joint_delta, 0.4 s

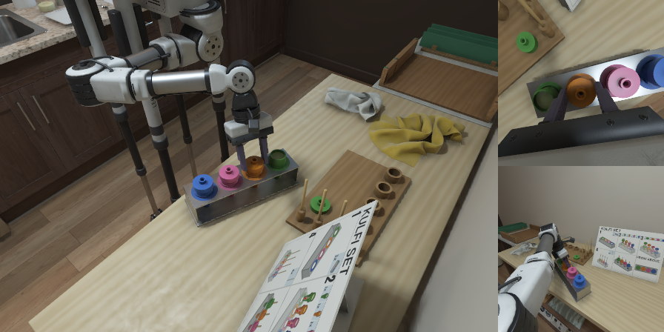R joints 96 93 -82 138 -99 86 67, 589 -172 964, 28 -13 -95, -41 -91 0, 50. Torso joints 648. Base. Camera 970 -626 1553, -46 53 -71, 76 65 -2

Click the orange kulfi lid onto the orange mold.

R499510518496525510496490 T499
